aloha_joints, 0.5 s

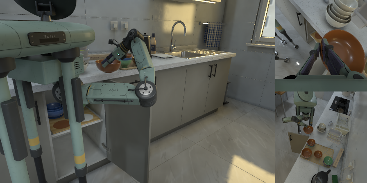R joints 77 87 -50 115 -34 94 -60, 530 1 922, -12 74 -66, 91 36 23, 7. Torso joints 436. Base. Camera -393 -631 1150, 86 39 -34, 42 -91 2
[1.351, 1.520, -0.870, 2.014, -0.594, 1.641, -1.044, 0.06, 0.436, 0.000, 0.000, 0.000]

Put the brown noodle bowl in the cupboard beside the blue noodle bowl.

[1.564, 1.259, -0.937, 2.187, -0.574, 1.775, -1.152, 0.00, 0.432, 0.000, 0.000, 0.000]
